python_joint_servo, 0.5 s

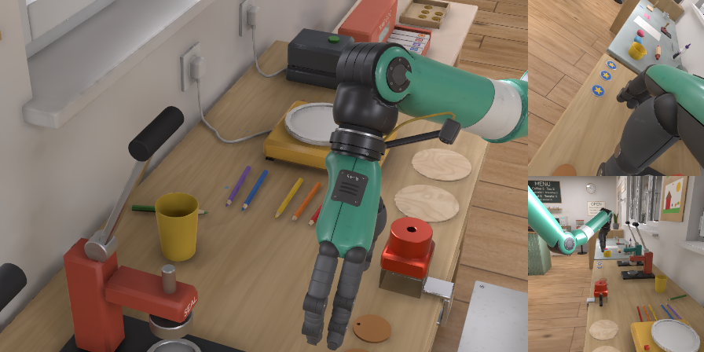R joints 38 33 83 21 -85 -33, 686 -352 240, 0 0 -100, 100 -1 0, 119, tips 21 -14 152, 30 130 154, 6 130 155. Camera 1404 -194 887, -78 -29 -55, -36 93 2
arm.servo_j([0.660, 0.579, 1.445, 0.375, -1.490, -0.581])
arm.gripper.move(0.119)
arm.move_thumb(0.021, -0.014, 0.152)
arm.move_index(0.030, 0.130, 0.154)
arm.move_middle(0.006, 0.130, 0.155)

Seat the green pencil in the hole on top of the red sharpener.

arm.servo_j([0.798, 0.512, 1.510, 0.371, -1.505, -0.586])
